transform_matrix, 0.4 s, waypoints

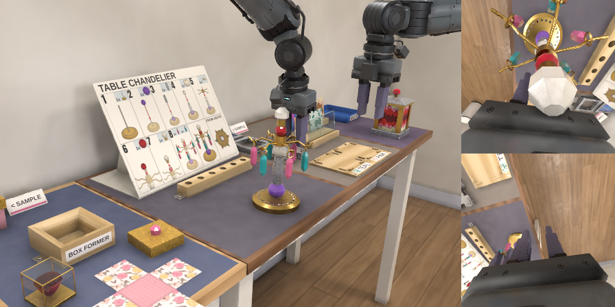R 146 -138 233, 0 0 -100, -100 9 0, 31. L 292 -49 157, -1 -14 -99, 100 -8 0, 31. Base. Camera -203 854 483, 57 -75 -34, -79 -61 3
right matrix: -0.087 -0.996 0.001 0.146 -0.996 0.087 0.003 -0.138 -0.003 -0.001 -1.000 0.233; gripper: 0.031
left matrix: 0.079 0.997 -0.008 0.292 0.987 -0.080 -0.140 -0.049 -0.140 0.004 -0.990 0.157; gripper: 0.031
base: 0.000 0.000 0.000

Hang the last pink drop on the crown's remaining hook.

right matrix: -0.088 -0.996 0.002 0.146 -0.996 0.088 0.002 -0.138 -0.002 -0.002 -1.000 0.233
left matrix: 0.079 0.997 -0.008 0.289 0.987 -0.080 -0.140 -0.077 -0.140 0.004 -0.990 0.185
